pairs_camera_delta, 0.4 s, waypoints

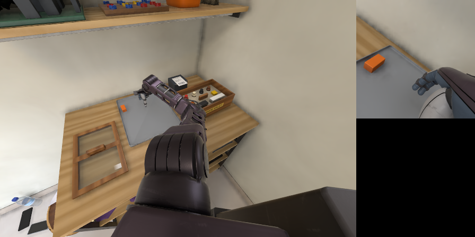R -219 -107 745, -15 71 69, -52 -65 55, 63, tips 13 1 105, 20 77 105, 6 77 105, -8 34 55, -18 33 50. Base. Head -83 49. Camera 573, 0 -66 -75

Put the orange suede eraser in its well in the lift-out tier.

position x=-148 y=+6 z=+19 rotation rx=-3.1 ry=-2.9 rz=+1.9 thumb thumb_x=+0 thumb_y=+1 thumb_z=+0 index index_x=+0 index_y=+0 index_z=+0 middle middle_x=+0 middle_y=+0 middle_z=+0 ring ring_x=+0 ring_y=+0 ring_z=+0 little little_x=+0 little_y=+0 little_z=-1
